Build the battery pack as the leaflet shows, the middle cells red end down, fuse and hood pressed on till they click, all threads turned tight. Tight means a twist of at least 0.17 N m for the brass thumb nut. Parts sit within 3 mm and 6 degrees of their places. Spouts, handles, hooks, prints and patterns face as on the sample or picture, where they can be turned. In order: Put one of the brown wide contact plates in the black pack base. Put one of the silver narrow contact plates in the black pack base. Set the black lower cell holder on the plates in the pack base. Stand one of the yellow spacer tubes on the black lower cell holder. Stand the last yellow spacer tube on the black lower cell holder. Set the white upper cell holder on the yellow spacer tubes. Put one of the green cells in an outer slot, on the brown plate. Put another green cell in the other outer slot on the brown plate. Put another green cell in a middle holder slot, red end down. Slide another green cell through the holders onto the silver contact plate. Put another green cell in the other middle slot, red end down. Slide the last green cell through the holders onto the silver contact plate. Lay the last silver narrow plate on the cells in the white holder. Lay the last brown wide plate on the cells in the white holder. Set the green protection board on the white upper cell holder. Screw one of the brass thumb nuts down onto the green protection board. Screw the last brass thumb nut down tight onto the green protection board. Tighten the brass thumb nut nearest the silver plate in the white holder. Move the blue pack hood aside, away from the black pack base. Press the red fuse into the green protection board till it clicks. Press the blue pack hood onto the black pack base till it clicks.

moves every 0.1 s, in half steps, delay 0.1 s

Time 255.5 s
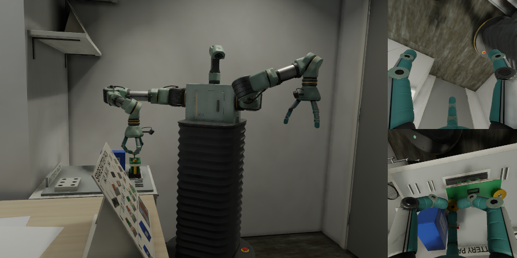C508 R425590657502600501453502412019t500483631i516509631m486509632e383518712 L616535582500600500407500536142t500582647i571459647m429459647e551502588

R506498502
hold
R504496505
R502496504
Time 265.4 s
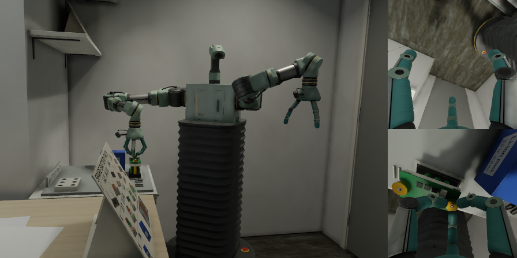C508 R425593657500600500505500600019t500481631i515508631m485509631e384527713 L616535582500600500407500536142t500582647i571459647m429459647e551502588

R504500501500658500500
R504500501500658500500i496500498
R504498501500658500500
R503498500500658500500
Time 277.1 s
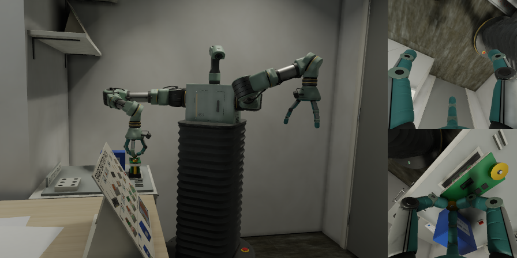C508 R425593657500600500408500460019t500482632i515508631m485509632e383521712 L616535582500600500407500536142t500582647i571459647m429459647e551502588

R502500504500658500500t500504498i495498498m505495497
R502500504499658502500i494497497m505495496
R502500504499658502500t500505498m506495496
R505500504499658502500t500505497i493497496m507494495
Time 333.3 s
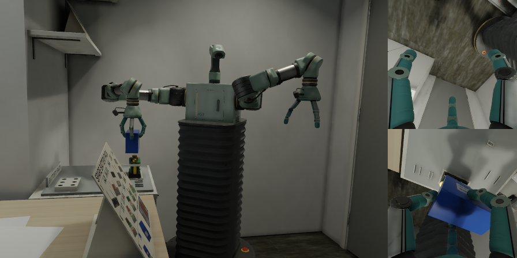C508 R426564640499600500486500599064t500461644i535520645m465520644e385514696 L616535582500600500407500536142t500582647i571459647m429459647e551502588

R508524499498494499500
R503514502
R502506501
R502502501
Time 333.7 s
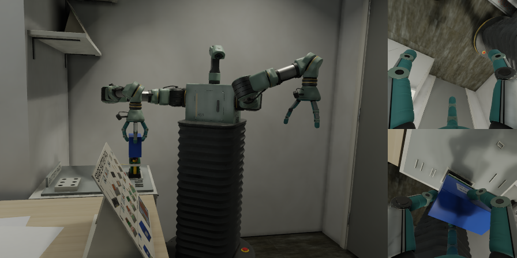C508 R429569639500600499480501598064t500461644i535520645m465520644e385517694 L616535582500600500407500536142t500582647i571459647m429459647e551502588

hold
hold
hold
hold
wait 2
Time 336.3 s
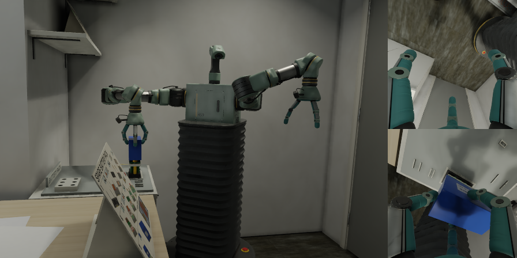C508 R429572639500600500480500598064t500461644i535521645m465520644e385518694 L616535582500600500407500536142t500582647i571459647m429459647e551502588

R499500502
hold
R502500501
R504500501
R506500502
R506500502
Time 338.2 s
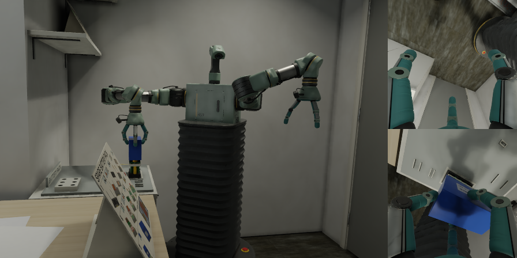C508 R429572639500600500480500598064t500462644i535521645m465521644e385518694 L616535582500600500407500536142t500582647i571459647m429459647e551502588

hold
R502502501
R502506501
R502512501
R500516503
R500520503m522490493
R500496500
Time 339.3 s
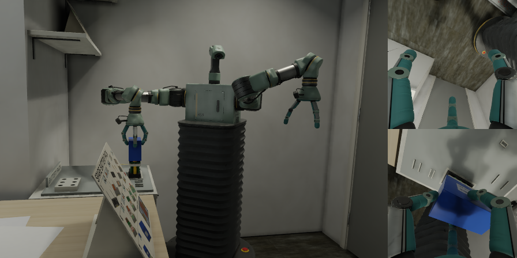C508 R428573638500600501480499598064t500462644i535522645m465521644e385519694 L615535582500600501407500536142t500582647i571459647m429459647e551502588

hold
R499498502
hold
R497498500
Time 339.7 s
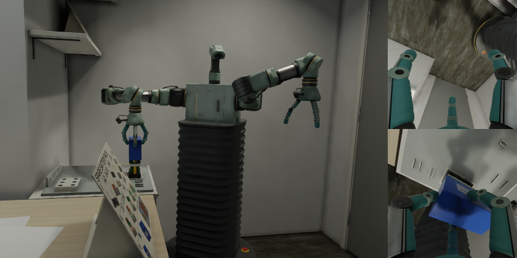C508 R429573639500600500480500598064t500462644i535522645m465521644e386518694 L616535582500600500407500536142t500582647i571459647m429459647e552502588

Rm523491493
R503498500
R507498500
R509498502
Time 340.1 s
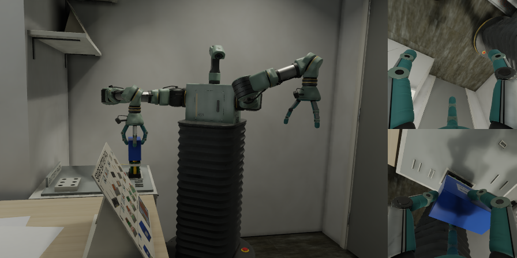C508 R428573638500600501480499598064t500462644i535522645m465521644e385518694 L616535582500600500407500536142t500582647i571459647m429459647e551502588

R509496504
R508496506
R505496506
R499498504
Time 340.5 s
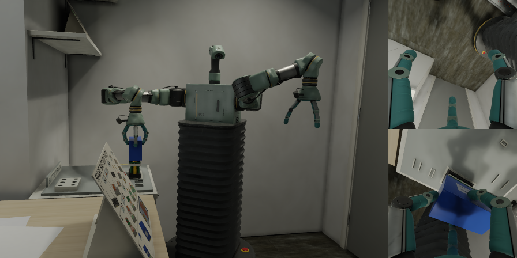C508 R429573639500600501480499598064t500462644i535522645m465521644e386519693 L616535582500600500407500536142t500582647i571459647m429459647e551502588

R495498504
R493498502
R494496501
hold
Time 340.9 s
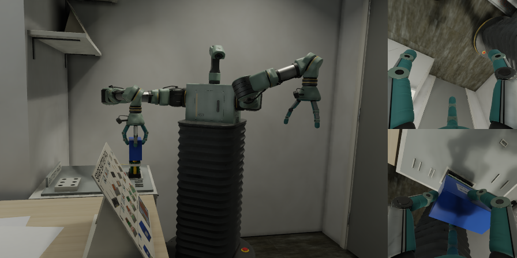C508 R429573639500600500480500598064t500462644i535521645m465521644e385519694 L616535582500600500407500536142t500582647i571459647m429459647e552502588

R502496501
R504498501
hold
hold
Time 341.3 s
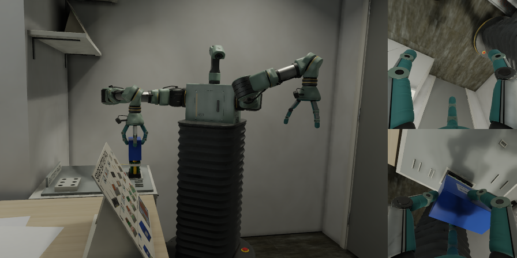C508 R428573639500600500480500598064t500462644i535521645m465521644e385519694 L616535582500600500407500536142t500582647i571459647m429459647e552502588

hold
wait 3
R500500503
R500504503
R500510503
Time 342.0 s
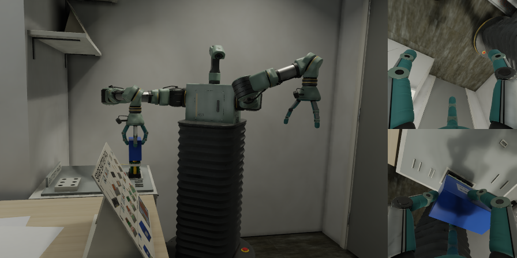C508 R429573639500600501480499598064t500462644i535521645m465521644e386519694 L616535582500600500407500536142t500582647i571459647m429459647e551502588

R502512501
R502512501
R502512501
R502512504
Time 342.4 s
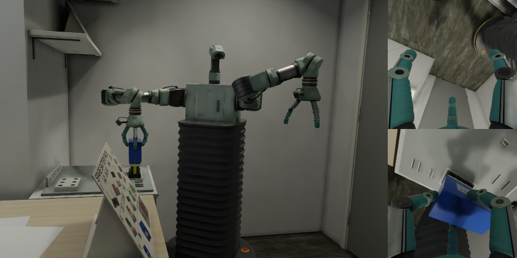C508 R429575638500600500480500598064t500462644i535521645m465521644e385520694 L616535582500600500407500536142t500582647i571459647m429459647e551502588

R502512504
R500496503i477490493m523492494
hold
hold
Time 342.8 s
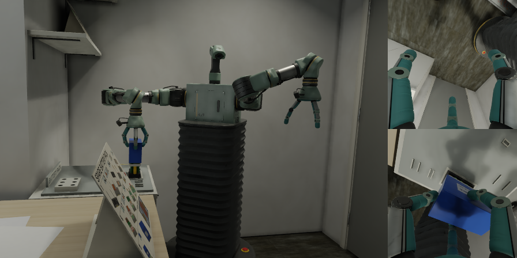C508 R429575638500600501480499598064t500462644i535521644m465521644e386520693 L616535582500600500407500536142t500582647i571459647m429459647e552502588

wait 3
R499500504
hold
R498500503
hold
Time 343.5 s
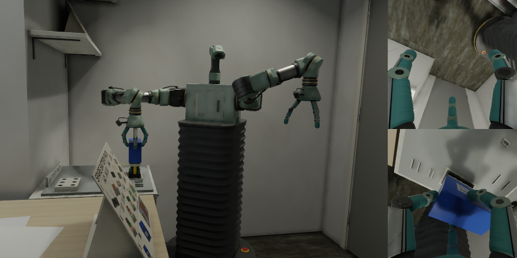C508 R429575638500600501480499598064t500461644i535521644m465521644e386520694 L616535582500600500407500536142t500582647i571459647m429459647e551502588

R500500503
R503500502
hold
R505500504
hold
R504500505
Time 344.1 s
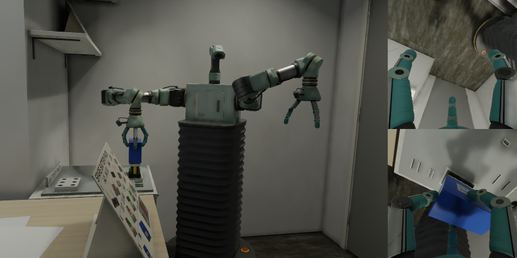C508 R429575638500600501480499598064t500462644i535521644m465521644e386520693 L616535582500600500407500536142t500582647i571459647m429459647e551502588

R501500506
R498498506
R496498505
R496500502
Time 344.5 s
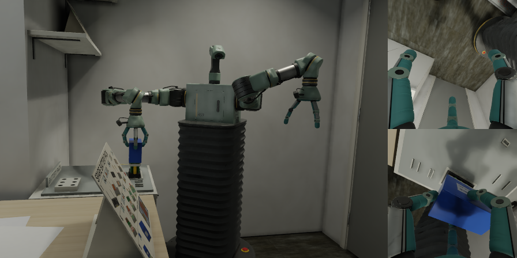C508 R429575639500600501480499598064t500461644i535521644m465521644e386520694 L616535582500600500407500536142t500582647i571459647m429459647e551502588

hold
R500500503
hold
hold
hold
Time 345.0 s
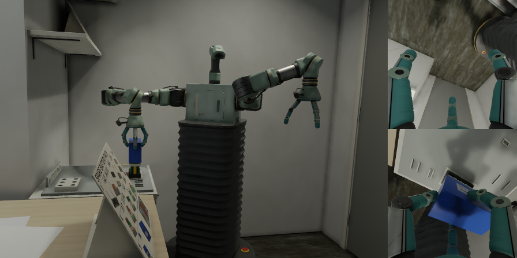C508 R429575639500600501480499598064t500461644i535521644m465521644e386520694 L616535582500600500407500536142t500582647i571459647m429459647e552502588

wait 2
R500500503
R500504503
R500508503
R500510503
R500514503
R499498502i478491493m523493494
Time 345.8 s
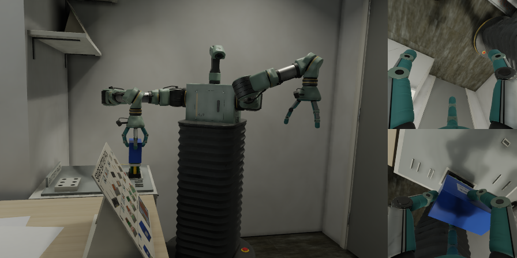C508 R429576639500600501480499598064t500461644i535521644m465521644e386520694 L616535582500600500407500536142t500582647i571459647m429459647e551502588

hold
hold
hold
Rm524492493
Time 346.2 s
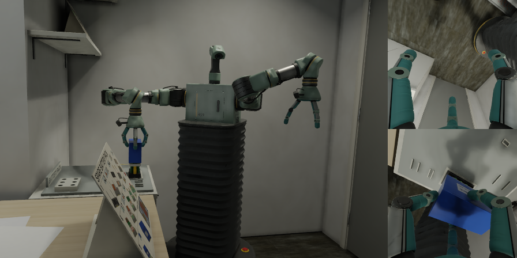C508 R429576638500600501480499598064t500462644i535521644m465522644e386520693 L616535582500600500407500536142t500582647i571459647m429459647e551502588

hold
hold
hold
R500498503
R499498502
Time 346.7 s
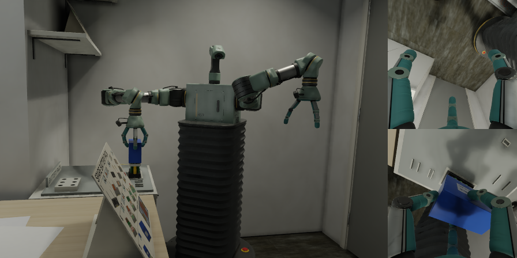C508 R429576639500600501480500598064t500462644i535521644m465522644e385520694 L616535582500600500407500536142t500582647i571459647m429459647e551502588

hold
hold
R504498501
R506498502
hold
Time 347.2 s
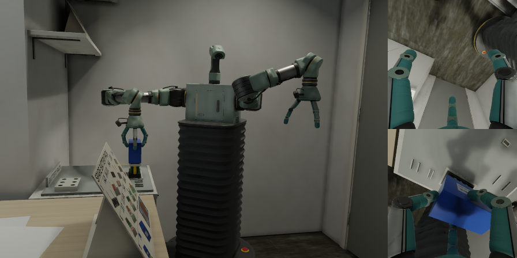C508 R428576639500600501480500598064t500462644i535521644m465522644e385520694 L616535582500600500407500536142t500582647i571459647m429459647e552502588

R505496504
R504496505
R502496504
R499496504
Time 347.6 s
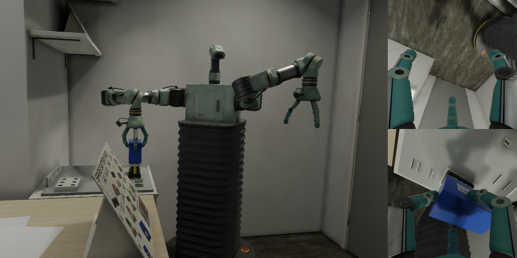C508 R429576639500600500480500598064t500462644i535521644m465522644e386520694 L616535582500600500407500536142t500582647i571459647m429459647e551502588

R498496503
R496496502
R499496502
R502496501
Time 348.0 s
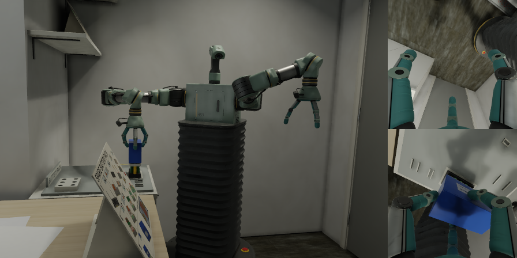C508 R429576639500600500480500598064t500462644i535521644m465522644e385520694 L616535582500600500407500536142t500582647i571459647m429459647e552502588

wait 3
R502498501
R502500501
R502502501
R502506501
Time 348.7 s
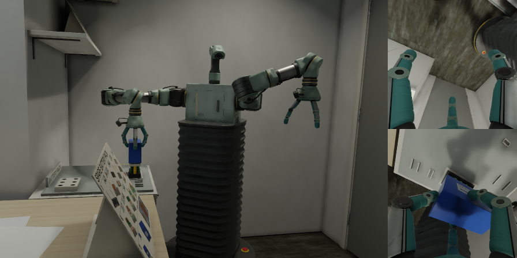C508 R429576639500600500480500598064t500462644i535521644m465522644e386520694 L616535582500600500407500536142t500582647i571459647m429459647e551502588

R500506503
hold
hold
R503498502
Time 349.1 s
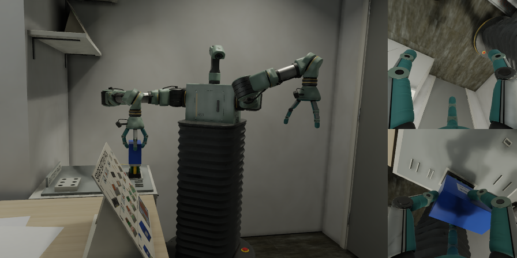C508 R429577639500600500480500598064t500462644i535521644m465522644e385521694 L616535582500600500407500536142t500582647i571459647m429459647e551502588

hold
hold
R500510503
R500522503
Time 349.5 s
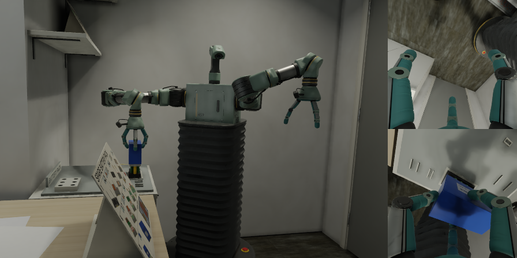C508 R429577639500600500480500598064t500462644i535521644m465522644e386521694 L616535582500600500407500536142t500582647i571459647m429459647e551502588

R500534503
R500542503
R500544503
R500542503
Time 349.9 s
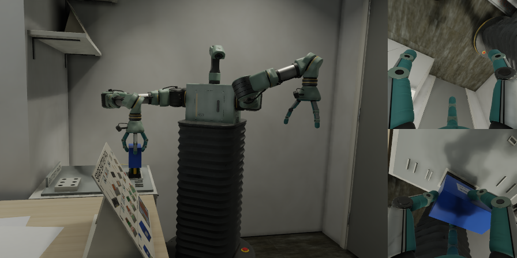C508 R429583639500600500480500598064t500462644i535521644m465522644e386523694 L616535582500600500407500536142t500582647i571459647m429459647e551502588

R502534504
R502524504
R502514504
hold
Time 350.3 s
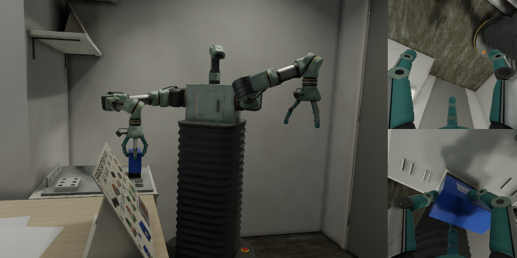C508 R429588638500600500480500598064t500462644i535521644m465522644e386526694 L616535582500600500407500536142t500582647i571459647m429459647e552502588

Rt500512496i476492493
hold
hold
R500500503
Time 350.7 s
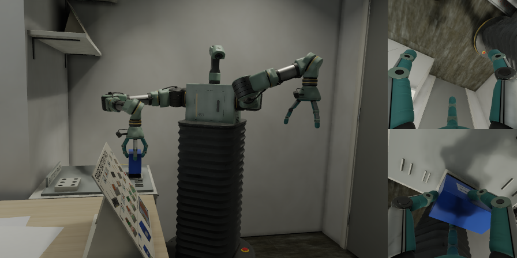C508 R429589638500600500480500598064t500462644i535521644m465522644e386527694 L616535582500600500407500536142t500582647i571459647m429459647e552502588

R500504503
R500508503
R502510504
R502512504
R502514504
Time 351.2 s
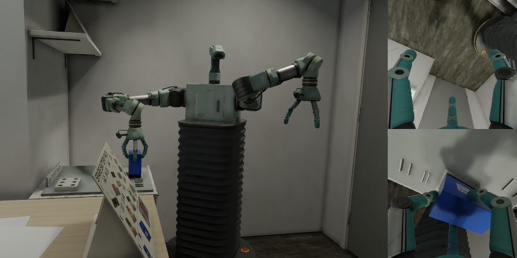C508 R429590638500600500480500598064t500462644i535521644m465522644e386528694 L616535582500600500407500536142t500582647i571459647m429459647e552502588

R500514503
R500514503
R500510503
R502508504
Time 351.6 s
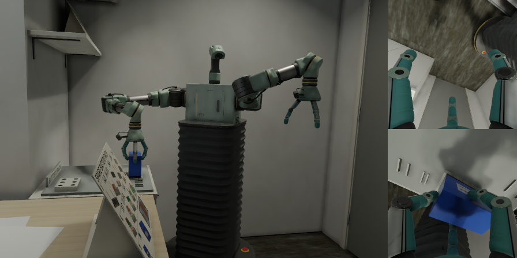C508 R429593638500600500480500598064t500462644i535521644m465522644e386529694 L616535582500600500407500536142t500582647i571459647m429459647e552502588

hold
R502502504
hold
hold
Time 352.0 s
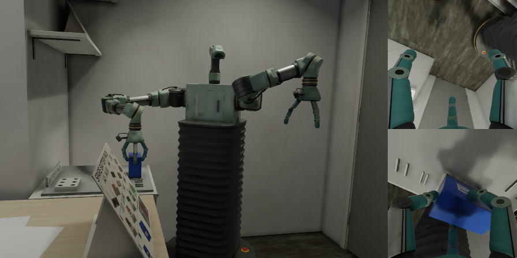C508 R429594638500600501480500598064t500462644i535521644m465522644e386529694 L616535582500600500407500536142t500582647i571459647m429459647e552502588

R500496503
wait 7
Rt500508498i484494496m517494496
Rt500502499i495498499m505498499
Rt500499501i501500501m499500501
R502498501t500498502i501501502m498501502
Rt500498502i502502502m498502502
Rt500496501i503503501m497503501
Rt500493501i505503501m496502501
